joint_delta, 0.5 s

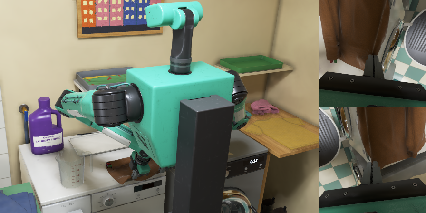R joints 40 39 -99 130 9 -89 8, 334 -120 34, 41 1 -91, 91 -1 41, 2. L joints 74 5 -131 121 34 -85 44, 340 19 32, 42 6 -90, -91 2 -42, 1. Torso joints 801. Base. Camera -1005 691 991, 80 -47 -38, -49 -87 5

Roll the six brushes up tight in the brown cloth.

R488498489493468505508502 L485491489491481488511502
